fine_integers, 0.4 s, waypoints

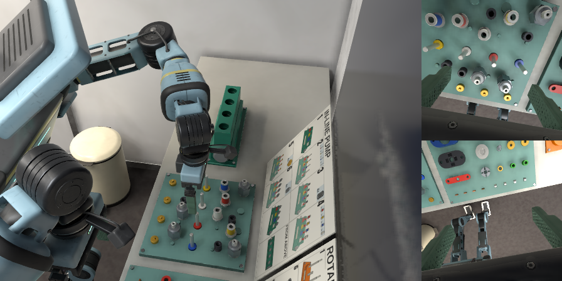R 423 -280 378, 0 0 -100, 0 -100 0, 110. L 518 85 146, 1 0 -100, 0 -100 0, 110. Base. Camera 675 -589 982, -13 71 -69, 99 17 -1
42259,-28013,37832,31380,-34,28,11000,51777,8491,14626,31376,-11,120,11000,0,0,0

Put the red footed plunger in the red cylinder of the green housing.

42278,-28004,37792,31380,-33,17,11000,51713,8096,10377,31381,100,112,5159,3,11,0
